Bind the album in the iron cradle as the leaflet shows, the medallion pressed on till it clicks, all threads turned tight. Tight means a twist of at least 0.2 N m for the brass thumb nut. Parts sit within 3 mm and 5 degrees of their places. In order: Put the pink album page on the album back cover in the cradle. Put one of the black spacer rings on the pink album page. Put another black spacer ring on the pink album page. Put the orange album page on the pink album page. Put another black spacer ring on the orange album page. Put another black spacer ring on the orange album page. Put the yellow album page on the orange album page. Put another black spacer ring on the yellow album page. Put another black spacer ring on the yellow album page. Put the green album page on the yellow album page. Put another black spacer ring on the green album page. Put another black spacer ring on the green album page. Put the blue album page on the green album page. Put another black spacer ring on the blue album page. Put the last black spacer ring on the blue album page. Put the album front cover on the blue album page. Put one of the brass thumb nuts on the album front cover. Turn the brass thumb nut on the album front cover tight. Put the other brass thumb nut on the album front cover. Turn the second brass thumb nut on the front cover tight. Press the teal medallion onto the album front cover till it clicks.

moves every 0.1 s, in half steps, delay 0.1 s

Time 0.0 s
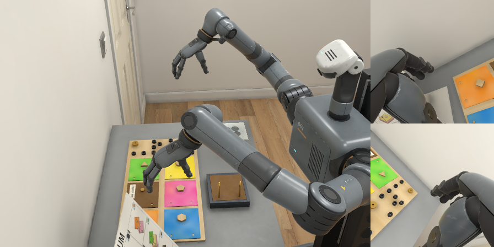C535 R501675588499600500403499476096t517487622i529606624m506607625r482607621e583689624 L484689452501600500597500525096t517513622i529394623m506393625r482393621e569660396

hold
R500498500 L500498500
R500490500e500490500 L500490500e500490500
R500480500e500482500 L500480500e500480500
R502472500e500474500 L502472500e500472500
R502466500e502466500 L502466500e500466500
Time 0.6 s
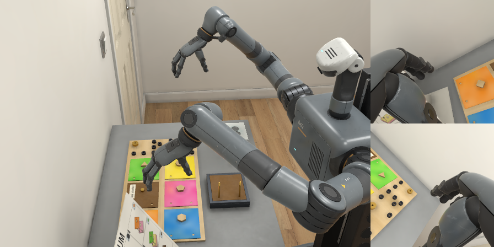C535 R501672588499600500403499476096t517487622i529606624m506607625r482607621e583685624 L483686452501600500597499525096t517513622i529394623m506393625r482393621e569656396

R500458500e500458500 L500458500e500460500
R500450500e498452500 L500450500e500456502
R500452498e498456500 L500452500e500458502
R500458498e498460500 L500458500e500460500
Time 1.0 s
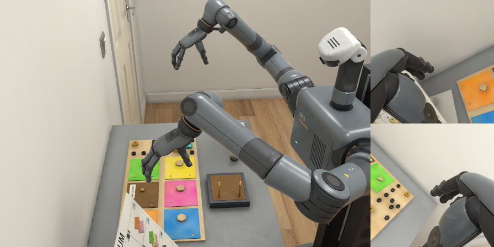C535 R501664588499600500403499476096t517487622i529606624m506607625r482607621e583677624 L484677452501600500597499525096t517513622i529394623m506393625r482393621e569650396

R500460500e500460500 L500460500e500460500
R500458500e500460500 L500458500e500460500
R502460500e500462500 L500460500e500460500
R502460500e500460500 L500460500e500460500
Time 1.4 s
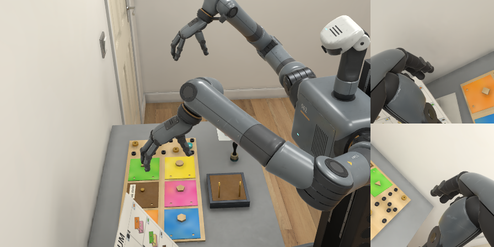C535 R501653588499600500403499476096t517487622i529606624m506607625r482607621e583666624 L484667452501600500597499525096t517513622i529394623m506393625r482393621e569638396

R500462500e502460500 L502462500e500460498
R500460500e500460500 L502460500e500458498
R500456500e500458500 L500456498e500456500
R500454500e500456500 L500454498e500456500
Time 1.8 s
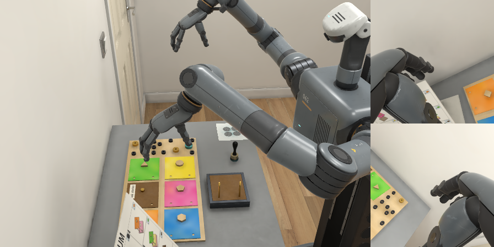C535 R501644588499600500403499476096t517487622i529606624m506607625r482607621e583657624 L484658452501600500597499525096t517513622i529394623m506393625r482393621e569629396

R500456500e500456500 L500456500e500456500
R500456500e500456500 L500456500e500456500
R500460500e502458500 L500458500e500458500
R500460500e502458500 L500458500e500458500
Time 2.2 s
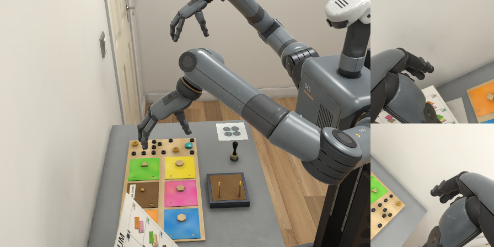C535 R501634588499600500403499476096t517487622i529606624m506607625r482607621e583647624 L484648452501600500597499525096t517513622i529394623m506393625r482393621e569620396

R502458500e500458500 L500458500e500458500
R502456500e500458500 L500458500e500458500
R500458498e500460500 L502460500e500460500
R500458498e498460500 L502460500e500460500
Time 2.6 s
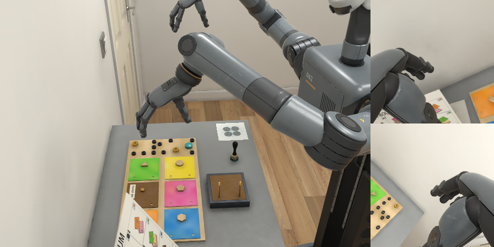C535 R501625588499600500403499476096t517487622i529606624m506607625r482607621e583638624 L484639452501600500597499525096t517513622i529394623m506393625r482393621e569610396

R500458500e500460500 L500458500e500458500
R500458500e500458500 L500458500e500458500
R500460500e502458500 L500458500e500458500
R500460500e500460500 L500460500e500460500
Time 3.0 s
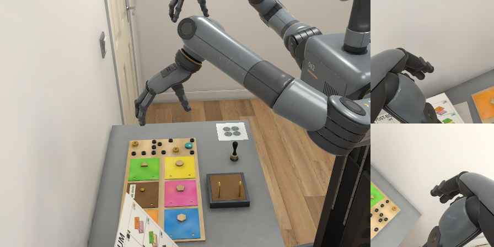C535 R501616588499600500403499476096t517487622i529606624m506607625r482607621e583629624 L484630452501600500597499525096t517513622i529394623m506393625r482393621e569601396

R500462500e500462500 L500462500e500460500
R500468500e504466500 L500468500e500464498
R502478500e504474502 L500478500e500470496
R502486500e502486500 L500486500e502480498
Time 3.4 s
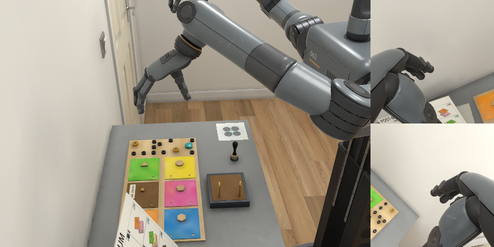C535 R501609588499600500403499476096t517487622i529606624m506607625r482607621e583622624 L484622452501600500597500525096t517513622i529394623m506393625r482393621e569593396

R500494500 Le502494500
hold
L500498500
hold
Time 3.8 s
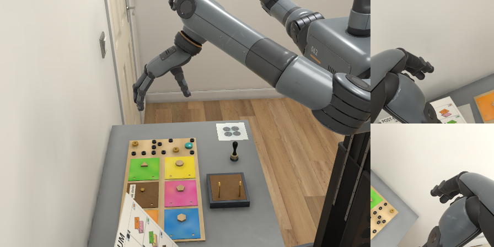C535 R501608588499600500403499476096t517487622i529606624m506607625r482607621e583621624 L484621452501600500597500525096t517513622i529394623m506393625r482393621e569593396

hold
B499500502
B496500511
B491500526
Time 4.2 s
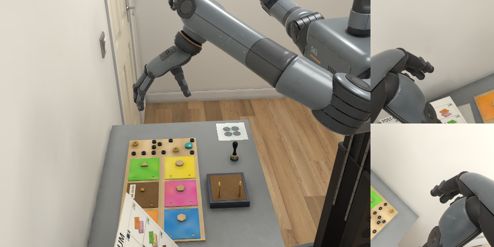C535 R500608587499600500403499476096t517487622i529606624m506607625r482607621e583621624 L484621451501600500597499525096t517513622i529394623m506393625r482393621e571593396

R502498498 L504498496 B486499544
R506496494 B482499557
L508498492 B478499566
R506496494 B477498568
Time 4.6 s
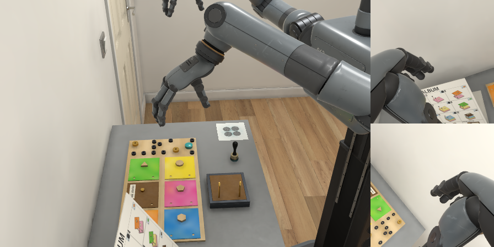C535 R496608568499600500408499461096t517487622i529606624m506607625r482607621e571621618 L502621431501600500592499540096t517513622i529394623m506393625r482393621e596593390

B476498570
B478499564
B481499555
R496502504 B485499545
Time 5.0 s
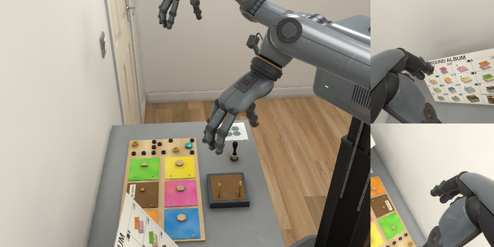C535 R495607544499600500418499443096t517487622i529606623m506607625r482607621e559621608 L528621411500600500582500557096t517513622i529394623m506393625r482393621e628593389

B489499532
R496500500 L496500500 B495500514
R496500504 L494500502
R496502504
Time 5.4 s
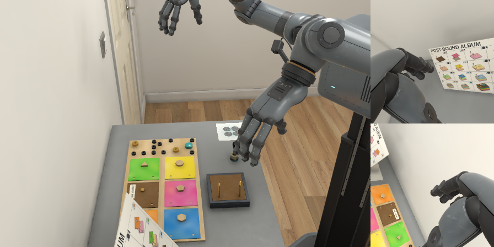C535 R496607537499600500421499438096t517487622i529606623m506607625r482607621e555621604 L537621406500600500578500562096t517513622i529394623m506393625r482393621e637593391

hold
hold
hold
hold
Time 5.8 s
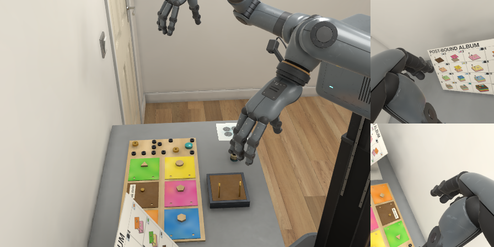C535 R495608538499600500421499439096t517487622i529606623m506607625r482607621e556621604 L535621406501600500578499562096t517513622i529394623m506393625r482393621e637593391

hold
hold
hold
hold
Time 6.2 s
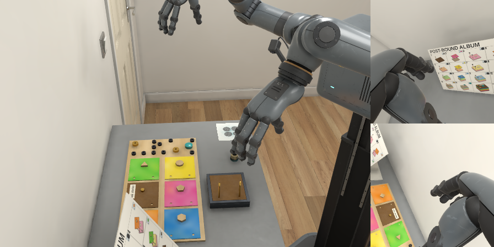C535 R495608537499600500421499439096t517487622i529606623m506607625r482607621e556621604 L535621406501600500578499562096t517513622i529394623m506393625r482393621e637593391

Rm500497500
Rm500480498r501487501
Rm500453484r503461495
Ri500499500m500443461r505439469
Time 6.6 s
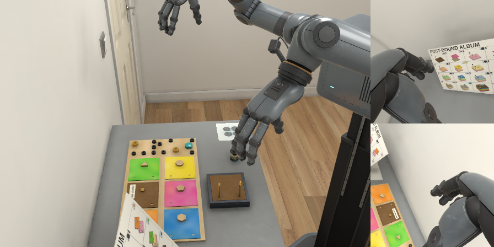C535 R496608537499600500421499439092t517487622i529606623m506586622r483592622e556621604 L536621406501600500578500562096t517513622i529394623m506393625r482393621e637593391

Rm500458455r504447452
Rm500482466r501472452
hold
Rm500499495r500500490
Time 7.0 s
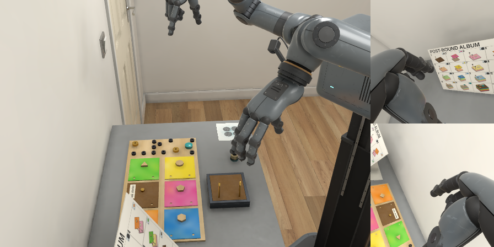C535 R495608537499600500421499439071t517487622i529605624m506544577r487540570e556621604 L536621406501600500578499562096t517513622i529394623m506393625r482393621e637593391

Rt500501500i500497501r500500497
R502516494500502500500t500506502i499489502
R504538488500504500500t500512502i498484499
R505564480500506500500t500514502i499486498
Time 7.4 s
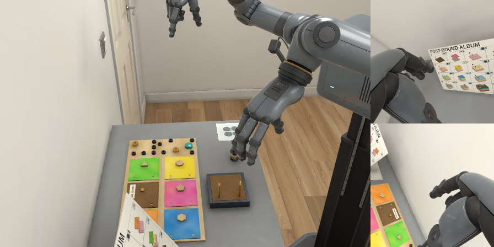C535 R496611536499600500420499440060t517492624i528595625m506544575r487540567e556623605 L536621406501600500578499562096t517513622i529394623m506393625r482393621e637593391

R507586472500510500500t500510500i499489492
R509600468500514500500t500508495i499489486
R511608466500518500500t500509490i499490487e528528513
R511610464500520500500t500512484i500497493e528518515
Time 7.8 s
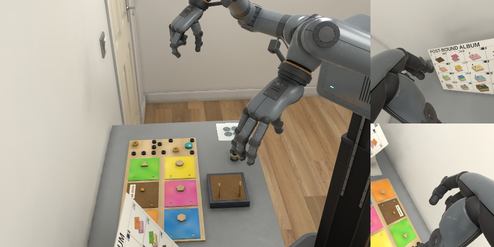C535 R497633529499600500414500448038t517506620i527578612m506544575r487540567e561631607 L536621406501600500578499562096t517513622i529394623m506393625r482393621e637593391

R511608464498520500500t500510488i500500499e522508511
R511610464498522500500t500506501i499494497m500500498r500500498
R511608466500522500500t500499500i500498499m500500499r500500499
R511610466500522500500t500502499i500498500
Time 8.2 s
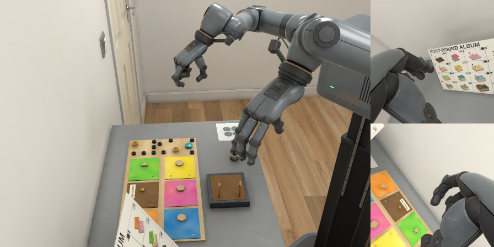C535 R499657521500600500407500463027t517516613i526574608m506544574r487540566e564631609 L536621406501600500578500562096t517513622i529394623m506393625r482393621e637593391

R509610464500522500500t501512493i500493498m500500498r500500498
R509608464498520500500t500499497i500501500m500500501r500500501
R509602466498518500500t500497499e453444471
R509592470500514500500t500494499e443424458
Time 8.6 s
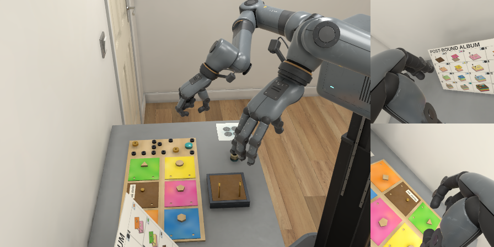C535 R501681513500600500403500477024t517518608i526574609m506544574r487540566e557622605 L536621406501600500578500562096t517513622i529394623m506393625r482393621e637593391

R503578480500512500500t500498499e455482465
R499566482498510500500e477572481
R503558478498508500500e490602486
R505550482
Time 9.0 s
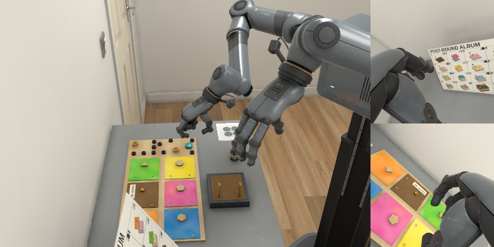C535 R502696508500600500401500485027t517516607i527576609m506544575r487540567e550630599 L536621406501600500578500562096t517513622i529394623m506393625r482393621e637592391

R504532490500502500500
hold
hold
hold
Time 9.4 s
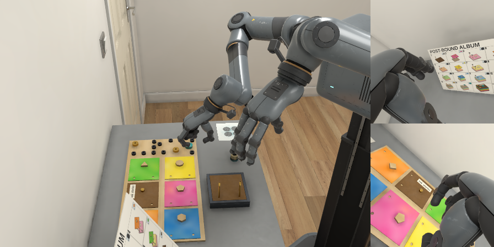C535 R503700507500600500401500486027t517516607i527576609m506544575r487540567e550635598 L536621406501600500578499562096t517513622i529394623m506393625r482393621e637593391

hold
hold
hold
R500500502
hold
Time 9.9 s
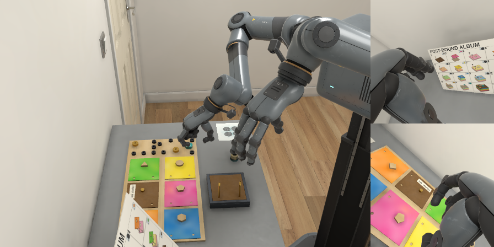C535 R503700507500600500401500486027t517516607i527576609m506544575r487540567e550635598 L536621406501600500578499562096t517513622i529394623m506393625r482393621e637593391

hold
R478506491500506500500
R453518481500516500500
R441546478500530500500
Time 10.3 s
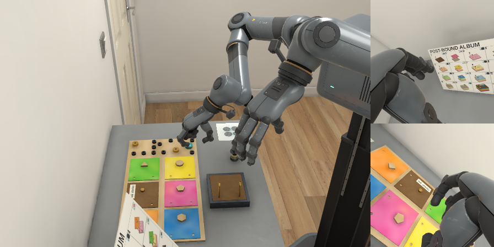C535 R499701506500600500401500489027t517516607i527576609m506544575r487540567e548640595 L536621406501600500578500562096t517513622i529394623m506393625r482393621e637593391

R443574478500544500500
R459590481500550500500
R476596487500552502500e498582428
R488604492502550502500e504570430
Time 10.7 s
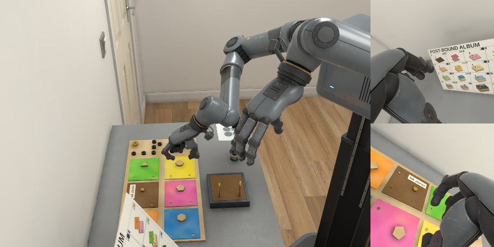C535 R489718502501600500402501522027t517516607i527576609m506544575r487540567e546660580 L535621406501600500578499562096t517513622i529394623m506393625r482393621e637593391

R494604496500544502500e510562436
R498584498500526502500e511542458
R500558500500510502500
R500530502
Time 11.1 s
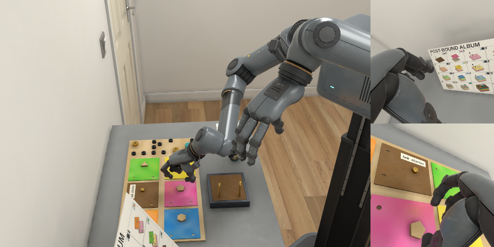C535 R488736501500600500411500546027t517516607i527576609m506544575r487540567e547668571 L536621406501600500578500562096t517513622i529394623m506393625r482393621e637593391

R500510502
hold
hold
R502506502
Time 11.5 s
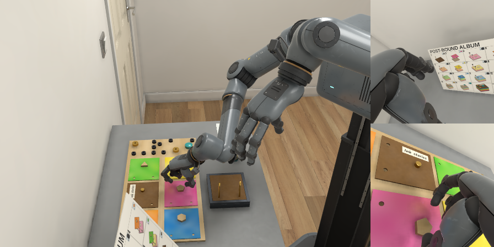C535 R488740501500600500412500547027t517516607i527576609m506544575r487540567e548670570 L536621406501600500578500562096t517513622i529394623m506393625r482393621e637593391

R502514506
R502518506
R502518504500502500500
R500518502
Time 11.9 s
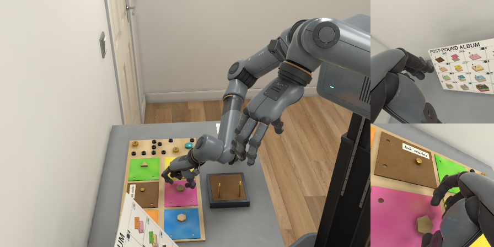C535 R488743502500600500412500547027t517516607i527576609m506544575r487540567e549671569 L536621406501600500578499562096t517513622i529394623m506393625r482393621e637593391

R500516502
R500512500
R500512500
R500510500
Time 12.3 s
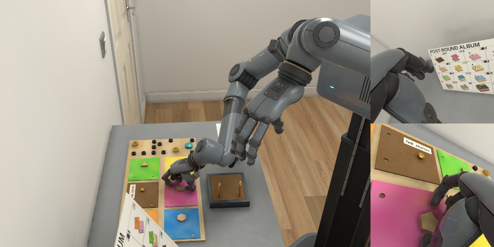C535 R488746503500600500412500547027t517516607i527576609m506544575r487540567e550672568 L536621406501600500578499562096t517513622i529394623m506393625r482393621e637593391

R500508500
hold
R502506500
Ri500501501
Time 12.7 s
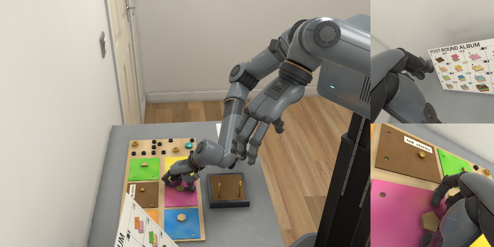C535 R488747503499600500412499548027t517516607i527576608m506544575r487540567e550672568 L536621406501600500578500562096t517513622i529394623m506393625r482393621e637593391

hold
Rt500503500i500498501
R502504500t500505500i500496501
R502502500
Rt500504500i500495500
R502502500i500495500
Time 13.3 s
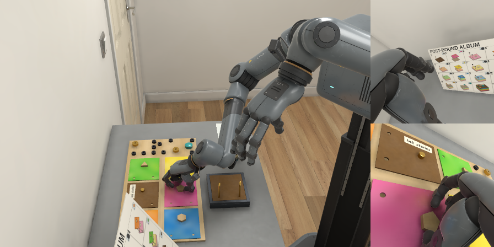C535 R488747503499600500412499547020t517521607i526572609m506544575r487540567e550672568 L536621406501600500578499562096t517513622i529394623m506393625r482393621e637593391

Rt500502500i500495500
Rt500497500i500496500
Ri500496500
Ri500496500
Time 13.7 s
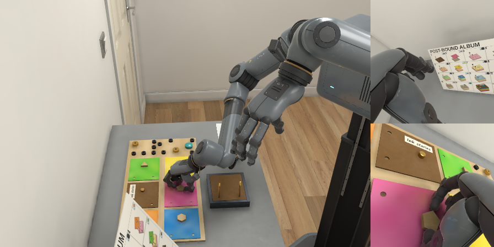C535 R488747502500600500412500547018t517520607i526566608m506544575r487540567e550672568 L536621406501600500578500562096t517513622i529394623m506393625r482393621e637593391

Ri500496500
Ri500496500
Rt500501500i500500501
Rt500504499i500498499m500500498r500500498
R500496500t501507499i500496498m500500497r500500497
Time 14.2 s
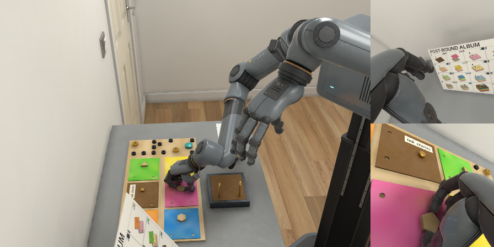C535 R488747502500600500412500547018t517519607i525563608m506544575r487540567e550672568 L536621406501600500578500562096t517513622i529394623m506393625r482393621e637593391

R500490500t500507499i499495498
R500482500t500507499i499493498m500500497r500500497
R500476500t500504499i499494498m500500497r500500497
R500482502t501501499i500495498m500500497
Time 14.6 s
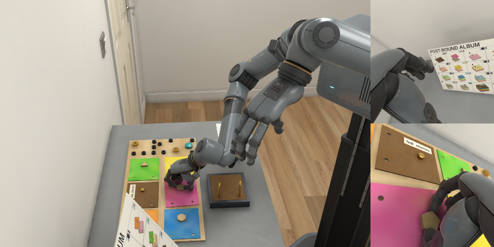C535 R488745502500600500412500547013t517524608i525563609m506544571r487540563e549671569 L536621406501600500578499562096t517513622i529394623m506393625r482393621e637593391

Rm500500497r500500497
R500500500m500500497
Rm500500497r500501498
hold
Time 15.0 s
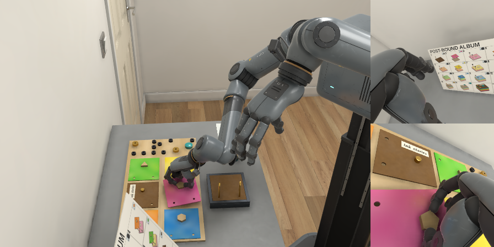C535 R488743503500600500412500547013t517524608i525563609m506544568r487540560e549671570 L536621406501600500578499562096t517513622i529394623m506393625r482393621e637593391

hold
R502476500e492486510
R504448502498500500500
R516422504496504500500r500501499
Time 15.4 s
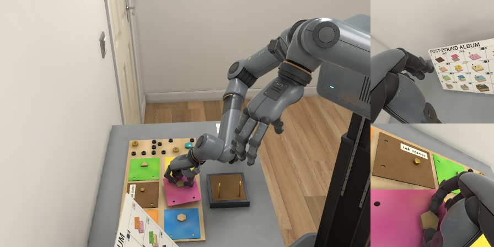C535 R488738502499600499412500547013t517524608i525563609m506544566r487541559e548669572 L536621406501600500578499562096t517513622i529394623m506393625r482393621e637593391

R532410507496506500500m500501500
R556410510496506502500
R580424514496508502500t501502499i500494497m500501499e517486540
R596448515494508502500t501503499m500500498r500501499e527494537
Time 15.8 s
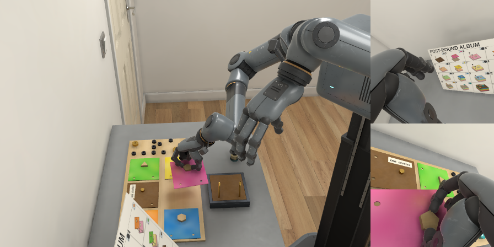C535 R500719504498600495414500552014t517524608i525563609m506545566r487542558e551665580 L536621406501600500578499562096t517513622i529394623m506393625r482393621e637593391

R609470517494508500500t501504499i500493497m500500498e537506535
R615488519496510500500t501505498i500492496r500501498e541512531
R615498517496508500500i499491496e543514525
R608506515496506500500m500500499e543514523
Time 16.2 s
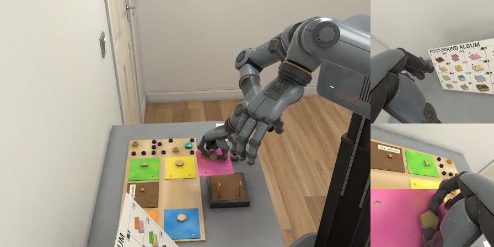C535 R524716508496600492417501556013t517525608i525563609m506545564r486543557e559667587 L536621406501600500578499562096t517513622i529394623m506393625r482393621e637593391

R598514515496506500500i499492496e539514517
R568526510
R536532505t501503498
R512522502t501502498i499493497
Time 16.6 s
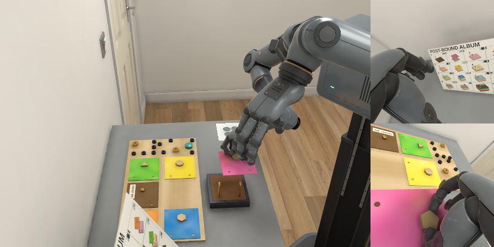C535 R539720510495599490419502558012t517525608i525564610m506545563r486543556e565669590 L536621406501600500578500562096t517513622i529394623m506393625r482393621e637593391

R502510500t501500499i500495498
Rm500500501r500499501
Rt501500499m500500502
Ri500495497r500499502
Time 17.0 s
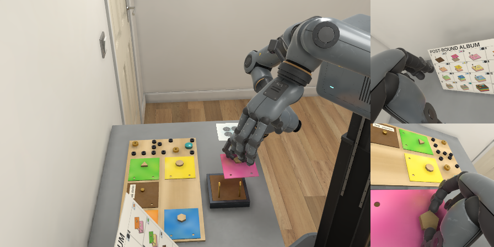C535 R539722510496599490419502558013t517524608i525563610m506545564r486542557e566670590 L536621406501600500578499562096t517513622i529394623m506393625r482393621e637593391

hold
R490500492
R469500481
R457502473498502502500
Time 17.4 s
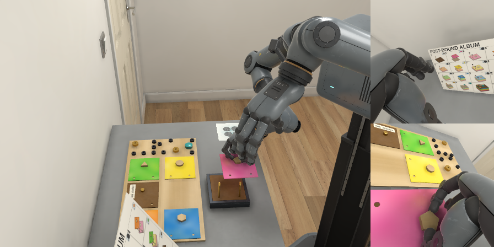C535 R536722508496599490419502559014t517524608i525563609m506545565r487542558e565671588 L536621406501600500578500562096t517513622i529394623m506393625r482393621e637593391

R459506473
R471506481e483502482
R488502492
hold
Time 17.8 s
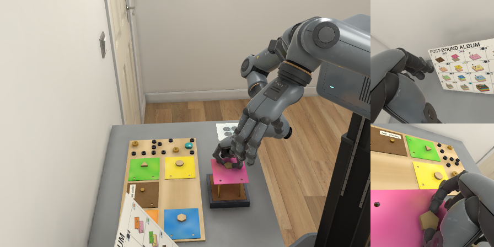C535 R530723504495599489419502559014t517524608i525563609m506545565r487542558e562672584 L535621406501600500578499562096t517513622i529394623m506393625r482393621e637593391

hold
hold
R498502500
R496504500498502498500
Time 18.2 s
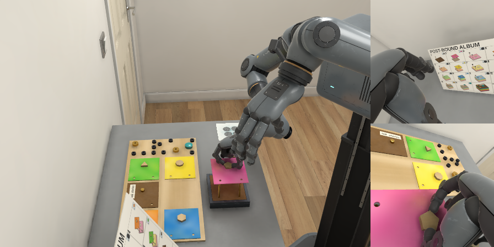C535 R530723504495599489419502559014t517524608i525563609m506545565r487542558e562672584 L536621406501600500578500562096t517513622i529394623m506393625r482393621e637593391

hold
R500502502500500498500
R502504500
R500506500
